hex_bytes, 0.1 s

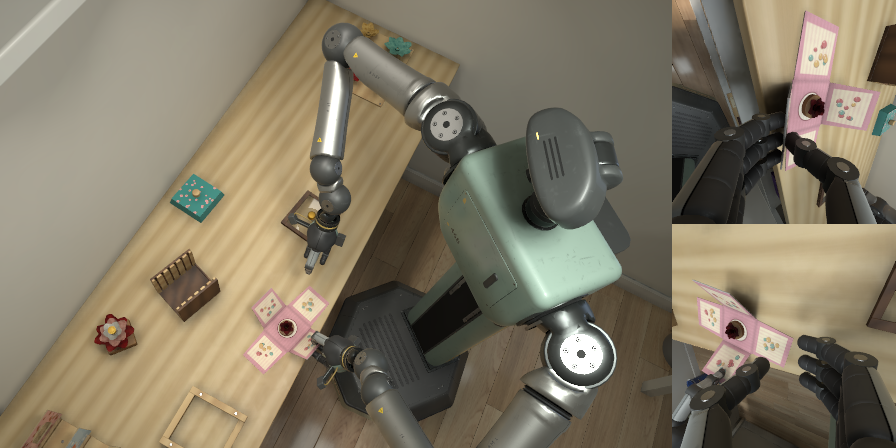R 105 1384 497, -15 92 -36, 33 39 86, 30, tips 0 -25 145, 23 23 146, 0 23 147, -23 23 146. L 128 1432 292, -43 83 36, -63 -56 53, 0, tips 0 9 145, 23 -6 147, 0 -7 146, -23 -7 147. Base. Camera 1494, 11 91 40, 99 -12 0

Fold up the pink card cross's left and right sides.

8018057FB800800800C1D80080080080080080080080080080080080079F80F80680888972CFF8800800800800800800800800800800800800800800800
